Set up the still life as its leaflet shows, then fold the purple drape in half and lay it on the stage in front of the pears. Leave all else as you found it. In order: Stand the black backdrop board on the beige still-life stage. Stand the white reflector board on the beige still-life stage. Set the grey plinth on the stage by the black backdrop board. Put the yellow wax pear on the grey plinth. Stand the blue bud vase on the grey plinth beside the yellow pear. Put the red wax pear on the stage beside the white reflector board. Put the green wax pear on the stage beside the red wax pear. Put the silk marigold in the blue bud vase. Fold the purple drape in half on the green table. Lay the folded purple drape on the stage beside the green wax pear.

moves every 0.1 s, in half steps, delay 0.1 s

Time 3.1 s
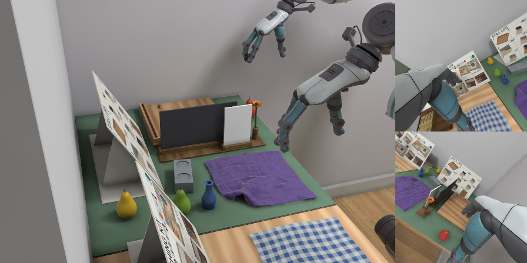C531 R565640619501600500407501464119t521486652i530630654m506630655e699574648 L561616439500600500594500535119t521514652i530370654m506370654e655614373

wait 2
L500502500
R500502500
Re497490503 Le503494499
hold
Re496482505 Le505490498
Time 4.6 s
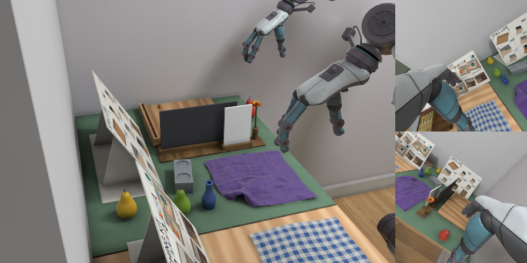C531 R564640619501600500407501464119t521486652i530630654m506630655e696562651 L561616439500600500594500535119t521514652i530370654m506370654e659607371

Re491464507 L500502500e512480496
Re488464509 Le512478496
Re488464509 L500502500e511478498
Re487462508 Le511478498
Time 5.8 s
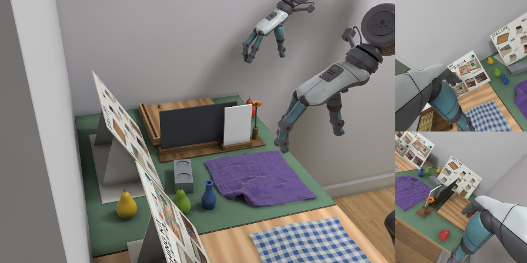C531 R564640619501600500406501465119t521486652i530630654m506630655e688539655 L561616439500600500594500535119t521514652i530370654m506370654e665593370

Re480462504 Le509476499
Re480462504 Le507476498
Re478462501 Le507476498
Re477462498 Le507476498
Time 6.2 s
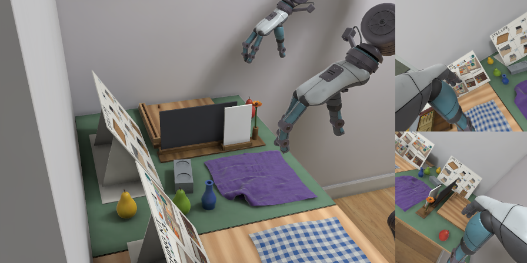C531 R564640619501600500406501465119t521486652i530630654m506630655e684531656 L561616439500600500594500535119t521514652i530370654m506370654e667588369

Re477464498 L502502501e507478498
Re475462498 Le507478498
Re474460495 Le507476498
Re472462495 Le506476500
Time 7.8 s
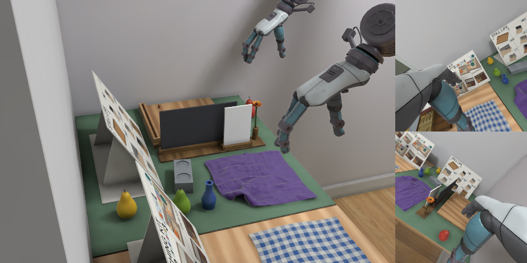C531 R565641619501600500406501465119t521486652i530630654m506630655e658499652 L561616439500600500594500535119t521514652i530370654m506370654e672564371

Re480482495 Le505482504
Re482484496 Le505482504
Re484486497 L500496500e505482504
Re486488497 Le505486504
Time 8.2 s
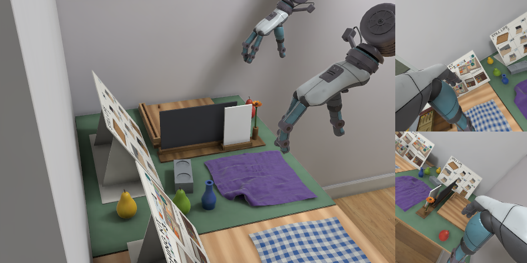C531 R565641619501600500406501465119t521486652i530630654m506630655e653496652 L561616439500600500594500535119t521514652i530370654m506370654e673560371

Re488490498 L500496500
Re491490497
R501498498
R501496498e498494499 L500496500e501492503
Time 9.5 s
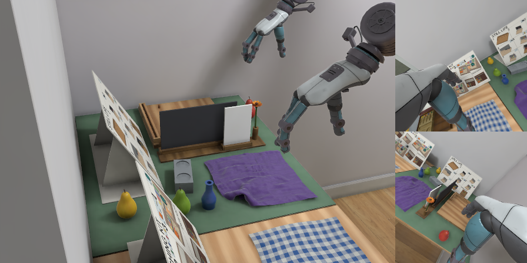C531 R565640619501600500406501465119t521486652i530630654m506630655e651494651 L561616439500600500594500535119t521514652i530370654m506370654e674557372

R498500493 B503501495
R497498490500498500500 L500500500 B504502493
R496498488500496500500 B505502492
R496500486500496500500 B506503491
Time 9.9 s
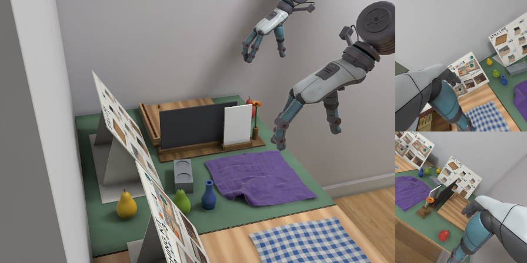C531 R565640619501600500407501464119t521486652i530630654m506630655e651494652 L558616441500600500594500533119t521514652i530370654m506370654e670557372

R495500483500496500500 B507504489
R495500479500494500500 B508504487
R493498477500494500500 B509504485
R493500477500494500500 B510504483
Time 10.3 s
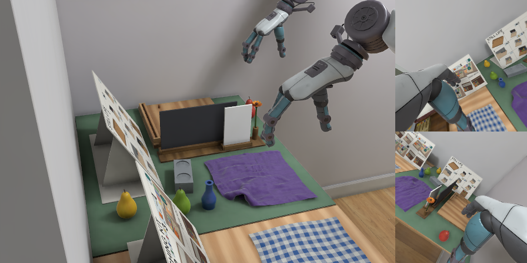C531 R565640619501600500407501464119t521486652i530630654m506630655e652495651 L553616445500600500595500530119t521514652i530370654m506370654e661557372

R491500476500492500500 B511505482
R490500473498492499500 B511506481
R491500471498492499500 B512506480
R493498470499492502500 B513506479
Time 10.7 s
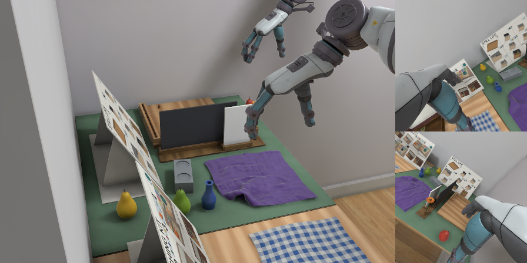C531 R564640619502600500407501464119t521486652i530630654m506630655e654496652 L545616452500600500597500524119t521514652i530370654m506370654e649557373

R492498468499492502500 B513506478
R490500467500490500500 B513506477
R490500467500490500500 B514507477
R490500467500490500500 B515507477
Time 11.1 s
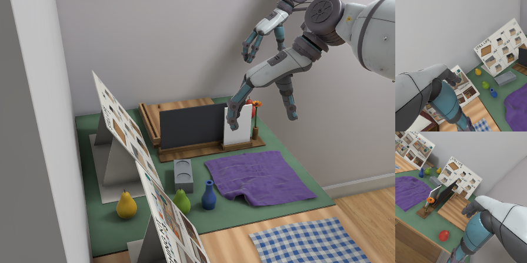C531 R565640619501600500407501464119t521486652i530630654m506630655e655497652 L537616460500600500598500518119t521514652i530370654m506370654e638557374

R489500464500490500500 B515507476
R489500464500490500500 B514507476
R491500465500490500500 B514507476
R493498466500490500500 B514506476
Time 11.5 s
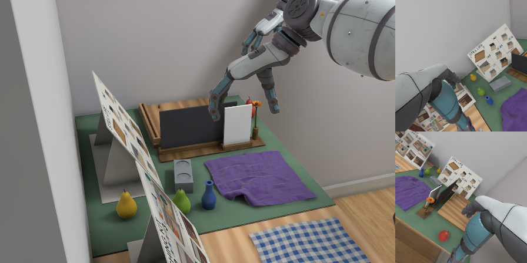C531 R564640619501600500407501464119t521486652i530630654m506630655e656498651 L528616469500600500599500511119t521514652i530370654m506370654e622557377

R492500468498492499500 B514506476
R490500467498492499500 B514507477
R492500470500492500500 B514507478
R492498468500490500500 B513506478
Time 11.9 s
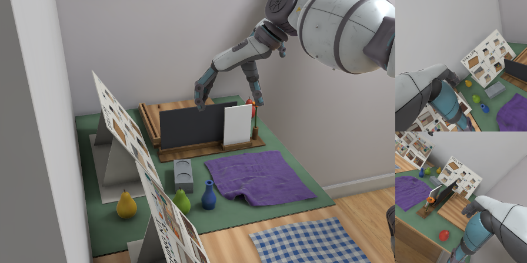C531 R565640619501600500407501464119t521486652i530630654m506630655e657499651 L520616480500600500600500504119t521514652i530370654m506370654e607557380

R492498470500490500500 B512506479
R492500474499492502500 B512506480
R494500475499494502500 B511505482
R493500477500494500500 B510505483
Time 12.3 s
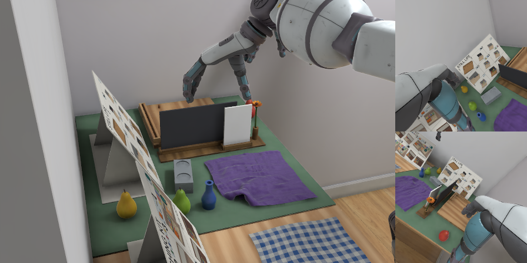C531 R565640619501600500407501464119t521486652i530630654m506630655e658499651 L513616489500600500600500498119t521514652i530370654m506370654e594557385

R493500478500494500500 B510504485
R495500479498494499500 B509504486
R496500482498494499500 B508504487
R498500487500496500500 B506503489
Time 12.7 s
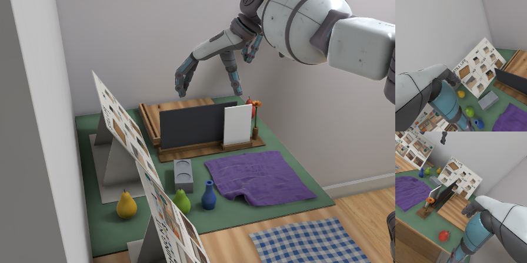C531 R564640619501600500407501464119t521486652i530630654m506630655e659500651 L508616497500600500600500493119t521514652i530370654m506370654e582557389

R498498489 B505502491
R498498489500498500500 B504502493
R499500491e504510508 B503502494
R499502496500498500500e506510508 B502501496
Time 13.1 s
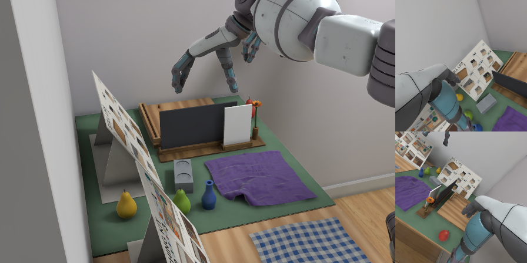C531 R565640619501600500407501465119t521486652i530630654m506630655e659500651 L506616501500600500600500490119t521514652i530370654m506370654e578557391

Re502506505
hold
hold
hold
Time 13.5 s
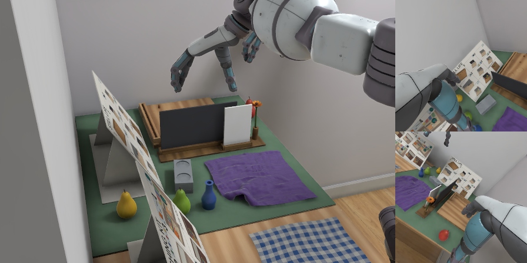C531 R565640619501600500407501464119t521486652i530630654m506630655e660501652 L506616502500600500600500490119t521514652i530370654m506370654e577557392

hold
hold
hold
hold
hold
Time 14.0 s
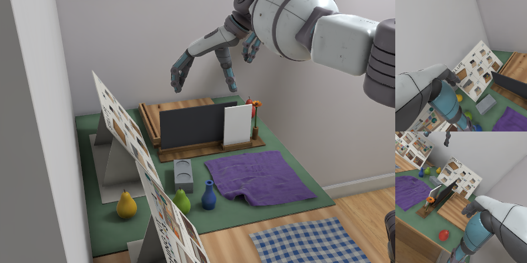C531 R565640619501600500407501464119t521486652i530630654m506630655e660501652 L506616502500600500600500490119t521514652i530370654m506370654e577557392

R498498499499500502500
R497496497498500506500
R495492496495500507500
R495490496495500509500
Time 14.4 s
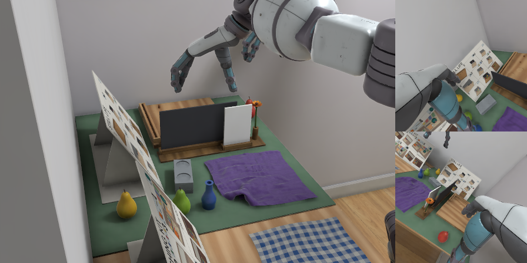C531 R564639619498600499407497464119t521486652i530630654m506630655e662502653 L506616501500600500600500490119t521514652i530370654m506370654e577557392

R493488495494502513500
R489484494493502514500e528518518
R487482495492502516500e536528525
R486480497493504521500e539532526
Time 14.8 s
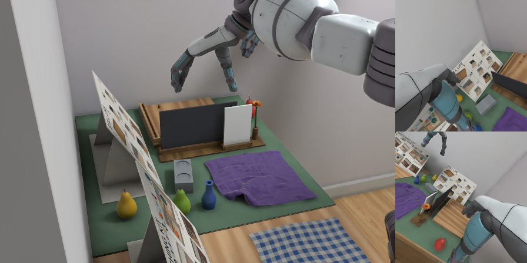C531 R562636617489599494407488466119t521486652i530630654m506630655e666504656 L506616502500600500600500490119t521514652i530370654m506370654e577557392

R484476499492506523500e543536528
R483476500492508523500e543540528
R483474500494510523500e545546528
R482474504495512526500e545552528
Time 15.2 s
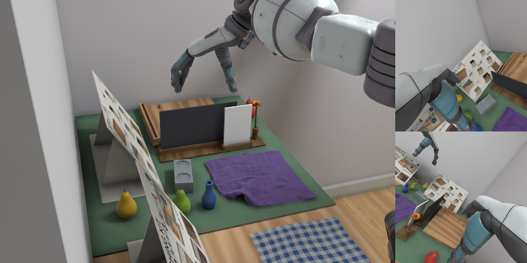C531 R557630617470595490409468473119t521486652i530630654m506630655e677514663 L506616502500600500600500490119t521514652i530370654m506370654e577557392

R482476509498512525500e547560529
R483478511498514523500e547568529
R485480512498518523500e544570526
R487486514500520519500e540578525
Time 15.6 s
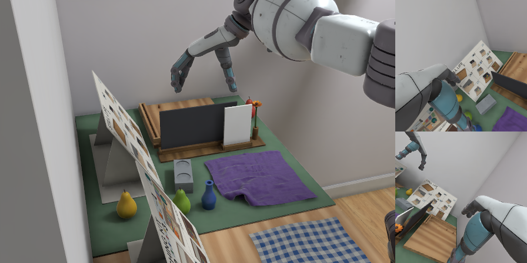C531 R553625619455589492413454481119t521486652i530630654m506630655e685524667 L506616502500600500600500490119t521514652i530370654m506370654e577557392

R488492517501522515500e536584523
R490494518500522511500e532586518
R495504515502522507500e529594514
R497514509502522501500e519598511
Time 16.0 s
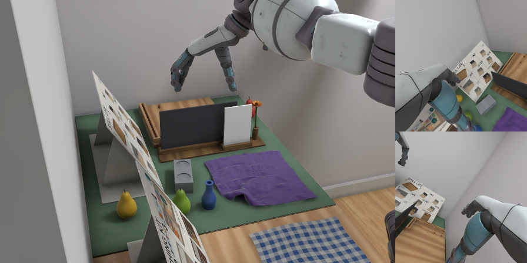C531 R550624623445584501416445497119t521486652i530630654m506630655e694546673 L506616502500600500600500490119t521514652i530370654m506370654e577558392

R497514503503520497500e512592508
R499522497503516492500e507594505
R500528489500514489500e500598500
R499532478499510485500e492596497
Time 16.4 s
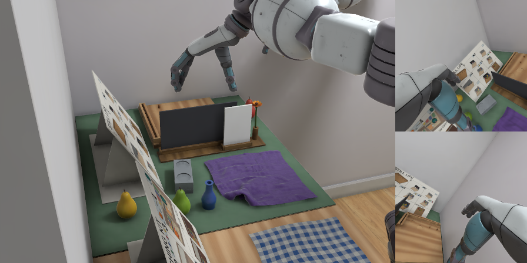C531 R549627623449586508414449506119t521486652i530630654m506630655e696561674 L506615502500600500600500490119t521514652i530370654m506370654e577557392

R502534465500504481500e482594492
R502530452499500478500e475592487
R507534439498494476500
R506526428500488477500
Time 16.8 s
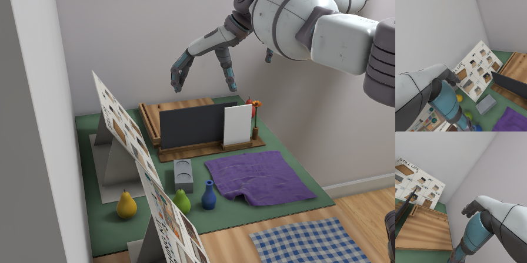C531 R551636613465593508407464508119t521486652i530630654m506630654e691586671 L506616502500600500600500490119t521514652i530370654m506370654e577557392

R509524420500482477500e455576478
R510518417500478477500e455572478
R511512413499474478500e451562477
R514506412499472478500e449554476
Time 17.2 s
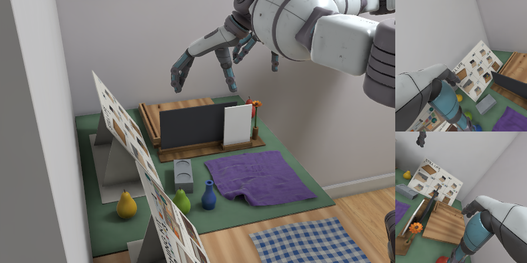C531 R554640595480598503402480493119t521486652i530630654m506630654e681602667 L506616502500600500600500490119t521514652i530370654m506370654e577557392

R518502411498470480500e450550474
R519496415500468483500e450544474
R519494420499466485500e452538475
R519488426500468489500e454530475
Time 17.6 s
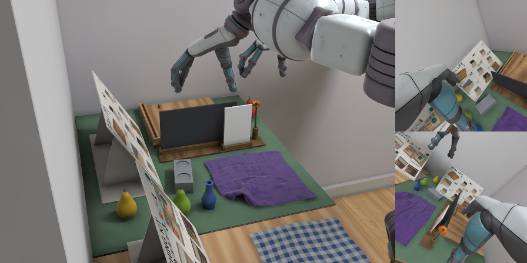C531 R558640578491600501404492472119t521486652i530630654m506630654e672610662 L506616502500600500600500490119t521514652i530370654m506370654e577557392

R519488433499470491500e457526477
R520488441499472491500e461522478
R517488451501476492500e465518479
R514488458500478494500e471514481
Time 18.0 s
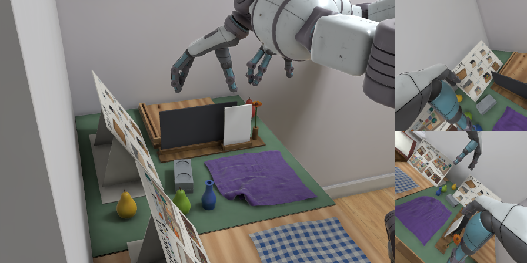C531 R563638564498600500413498451119t521486652i530630654m506630654e663616657 L506616502500600500600500490119t521514652i530370654m506370654e577557392

R512490466499482496500e477510488
R510494476499486497500e482508490
R508496484501490498500
R503496492
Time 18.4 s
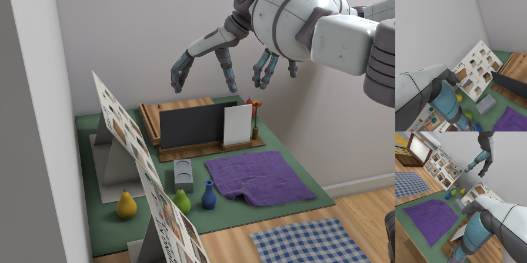C531 R565636557500600500419500441119t521486652i530630654m506630654e657618654 L506616502500600500600500490119t521514652i530370654m506370654e577557392

R501498498
hold
hold
R485506501498492499500t500502501i500498501m500498500
R468510501498482499500t500505501i500494501m500494500
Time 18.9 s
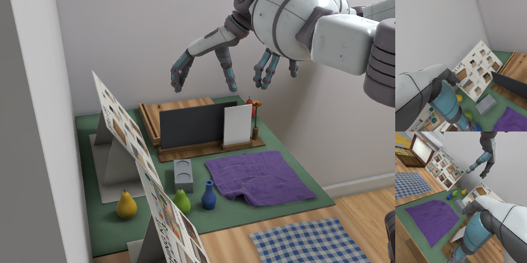C531 R564636557501600500422501438119t521487652i530629654m506630654e656619653 L506616502500600500600500490119t521514652i530370654m506370654e577557392

R451514500498474499500t500509501i500491501m500491500
R441518500499468502500t500510501i500490500m500489500
R434520500499466502500t500511500i500490500m500489500
R434520500498464499500t500511500i500490500m500489500
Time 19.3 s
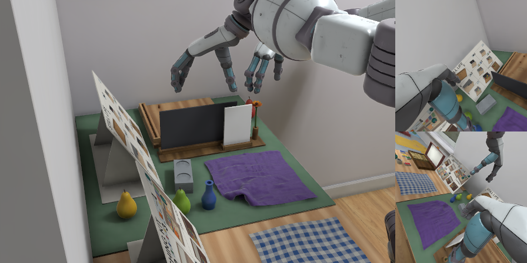C531 R554639557501600500435500424102t522497653i530618655m506620654e650620650 L506616502500600500600500490119t521514652i530370654m506370654e577557392

R436520501498464499500t500511500i500490500m500489500
R436520501499464502500t500511500i500490500m500489500
R436518501499464502500t500511500i500489500m500489500
R436518501498464499500t500510500i500489500m500489500
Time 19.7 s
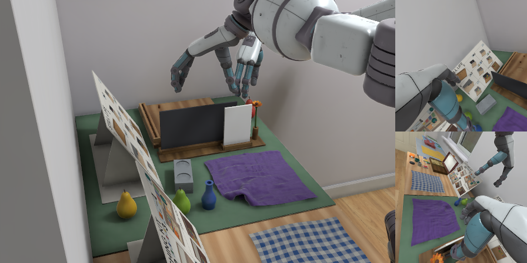C531 R538644557501600498462499408072t522512653i530604655m506604654e635622640 L506616502500600500600500490119t521514652i530370654m506370654e577557392

R436520501498464499500t500510500i500489500m500489500
R436520501499464502500t500509500i500489500m500488500
R436518501499464502500t500509500i500489500m500488500
R434518500499464502500t500509500i500489500m500489500
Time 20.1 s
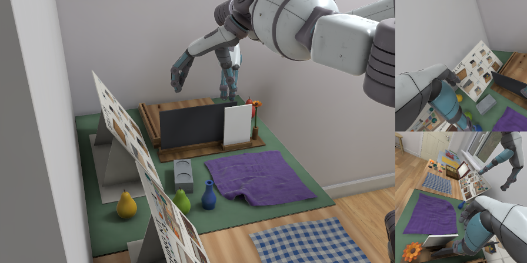C531 R524648557502600497488497401046t522523653i530590655m506590655e620621629 L506616502500600500600500490119t521514652i530370654m506370654e577557392

R434518500499464502500t500509500i500494500m500495500
R434520500502464501500t500504500i500499500m500499500
R436518501502466501500t500506499i500494499m500497499
R441518500501468503500t499500500i500498500m500498500
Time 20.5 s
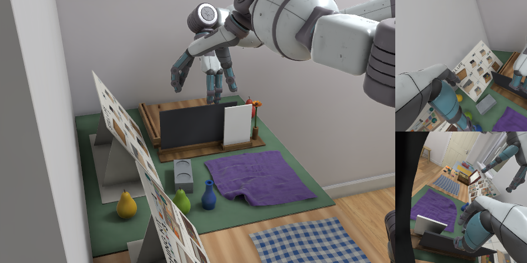C531 R512652558502600496513496401034t522530653i530585655m506585655e608618619 L506616502500600500600500490119t521514652i530370654m506370654e577557392

R453514501501474503500t500503500
R468508500502484501500t501508499i500495499m500498500
R485504501502492501500t500501500i500501500m500499500
Rt499500500i500501500
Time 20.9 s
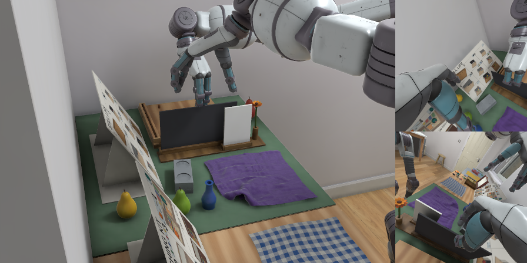C531 R503655557503600496529495404024t522536653i530579654m506582654e597611606 L506616501500600500600500490119t521514652i530370654m506370654e577557392

Rt499497500m500501500
Rt500499500
R500502500
R500516500
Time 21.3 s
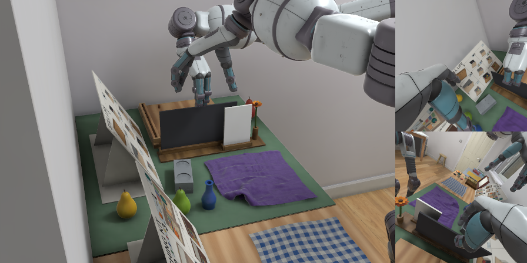C531 R503655558502600496530496405028t521534653i530582655m506582654e596610606 L506616502500600500600500490119t521514652i530370654m506370654e577557392

R500534500502502501500
R502548501
R501550503
R499544502499500502500
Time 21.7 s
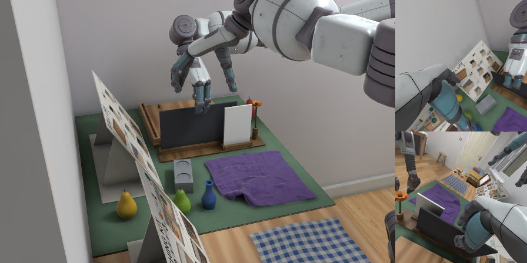C531 R503664558502600497529497404028t521534653i530582655m506582654e597614604 L506616502500600500600500490119t521514652i530370654m506370654e577557392

R498530499
R501516498
hold
hold
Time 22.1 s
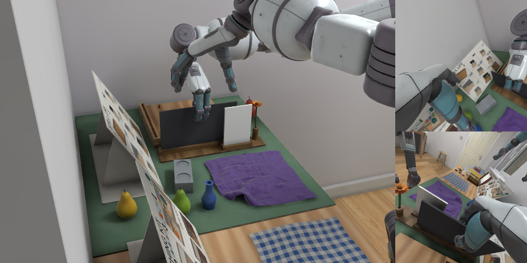C531 R503668558501600497529497404028t521534653i530582655m506582654e598615604 L506616502500600500600500490119t521514652i530370654m506370654e577557392

hold
Rt500503500i500497500m500497500
Rt500504500i500495500m500495500
hold
Rt500503500i500495500m500495500
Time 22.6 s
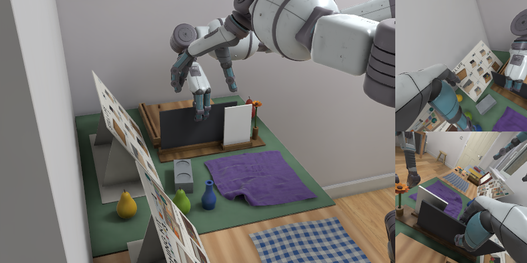C531 R503668558501600497529497404021t522537653i530578655m506578654e598615604 L506616502500600500600500490119t521514652i530370654m506370654e577557392

Rt500503500i500495500m500495500
Rt500503500i500495500m500495500
Rt500503500i500495500m500495500
Rt500503500i500495500m500495500
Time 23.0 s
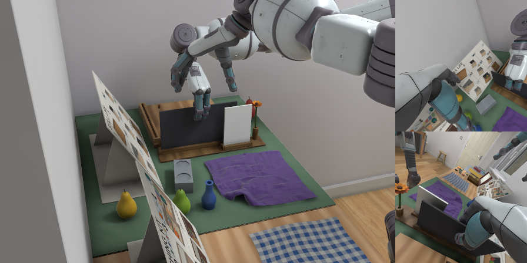C531 R503668558501600497529497404012t522540653i530572655m506573654e598615604 L506616502500600500600500490119t521514652i530370654m506370654e577557392

Rt500503500i500495500m500495500
Rt500504500i500494500m500495500
Ri500495500m500495500
Rt499501501
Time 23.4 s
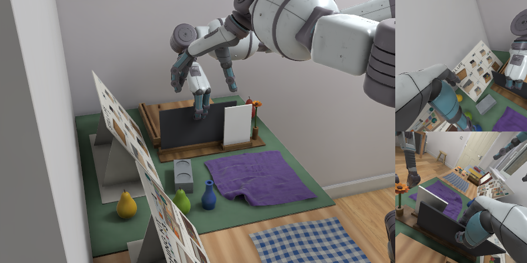C531 R503668558501600497529497404003t522543653i530567655m506567655e598615604 L506616502500600500600500490119t521514652i530370654m506370654e577557392

Rt500503499i500498499m500500499
Rt500507498i500496498m500499499
Rt501510496i500495497m500498498
Rt501509497
Rt501509498i500493498m500496499
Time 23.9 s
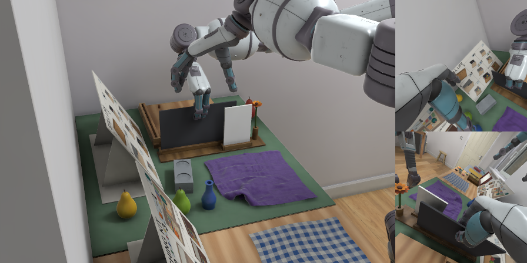C531 R503668558501600497529497404001t522544653i530566654m506567654e598615604 L506616502500600500600500490119t521514652i530370654m506370654e577557392

hold
hold
Rt501509497
hold
R499490502
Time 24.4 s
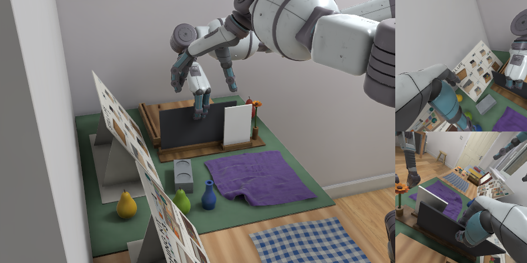C531 R503668558501600497529497404001t522544653i530565655m506566655e598615604 L506616502500600500600500490119t521514652i530370654m506370654e577557392

R499472502
R497450503502502501500e495478513
R494436504502504501500e495472515
R486424510500510500500e491468514
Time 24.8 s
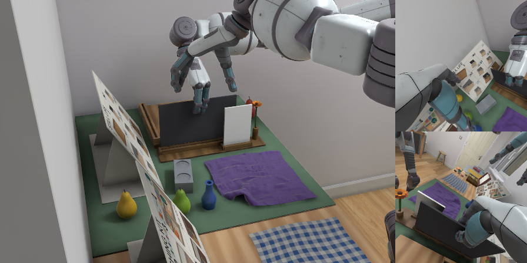C531 R502659559501600498527498404001t522544653i530565655m506566655e597612606 L506616502500600500600500490119t521514652i530370654m506370654e577557392

R477414517500518500500e490464516
R465414526500528500500
R458426530502534501500
R458450530502536501500
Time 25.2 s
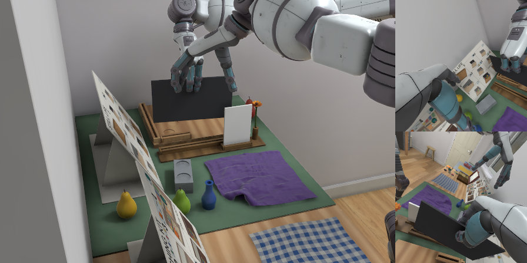C531 R495641564501600498508498400001t522544653i530565655m506566655e595604609 L506616502500600500600500490119t521514652i530370654m506370654e577557392

R459468528501536503500
R461482527501538503500
R464492525501538503500
R466500524501538503500
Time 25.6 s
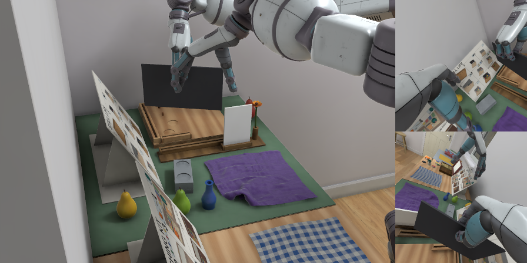C531 R486637569500600499480499402001t522544653i530565655m506566655e595601611 L506616502500600500600500490119t521514652i530370654m506370654e577557392

R468502525501538503500
R468500525503536503500
R467498522503536503500
R465500522503538503500e506496513
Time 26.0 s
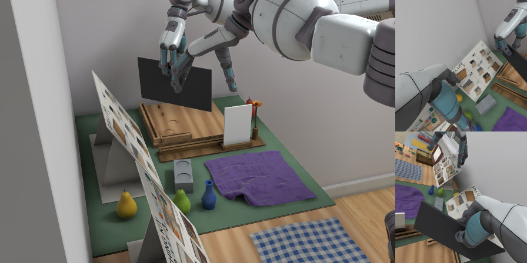C531 R479637575499600501454500411001t522544653i530565655m506566655e596602613 L506616502500600500600500490119t521514652i530370654m506370654e577557392

R467500522501538503500
R466500524501538503500
R466502524503538503500
R466504524503538503500
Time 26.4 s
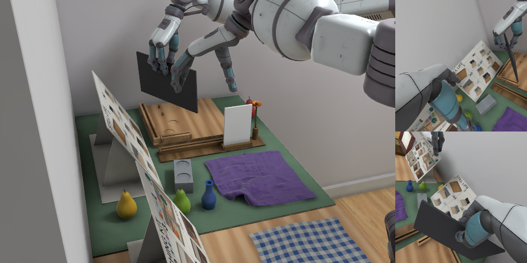C531 R472637579499600502433501426001t522544653i530565655m506566655e596601614 L506616502500600500600500490119t521514652i530370654m506370654e577557392

R464508524503536503500
R462522525503536503500
R460538529504538501500
R458558530504536501500
